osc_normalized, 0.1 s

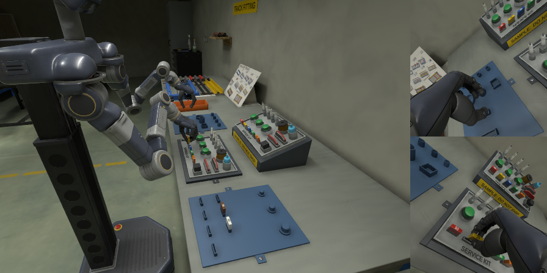R 398 55 53, 0 0 -100, 100 0 0, 4, tips 15 37 124, 24 55 126, 6 56 125, -10 42 56, -22 41 51. L 432 301 135, 0 0 -100, -100 0 0, 27, tips 15 -26 124, 24 -68 126, 6 -68 125, -10 -40 66, -21 -39 59. Base. Camera 286 -843 544, 19 86 -47, 98 -22 -1

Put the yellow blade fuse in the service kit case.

[0.001, 0.006, -0.015, -0.001, -0.020, -0.021, 1.00, 0.000, 0.000, 0.000, 0.000, 0.000, 0.000, 0.000, 0.000, 0.000, 0.000, 0.000, 0.000, 0.000, 0.000, 0.000, 0.000, 0.000, 0.000, 0.000, 0.000, 0.000, 0.44, 0.000, 0.000, 0.000, 0.000, 0.000, 0.000, 0.000, 0.000, 0.000, 0.000, 0.000, 0.000, 0.000, 0.000, 0.000, 0.000, 0.000, 0.000]
